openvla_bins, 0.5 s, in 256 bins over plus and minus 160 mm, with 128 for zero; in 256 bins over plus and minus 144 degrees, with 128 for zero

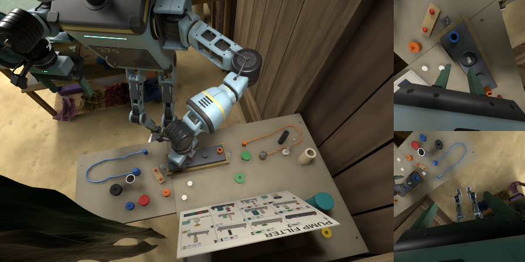R -386 -125 680, 5 48 88, -98 -12 12, 110. L -39 112 854, 7 49 87, 58 -73 36, 40. Base. Camera 889, -6 -48 -87

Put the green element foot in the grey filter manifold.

128 128 128 128 128 128 255 221 152 125 125 107 91 113 128 128 128
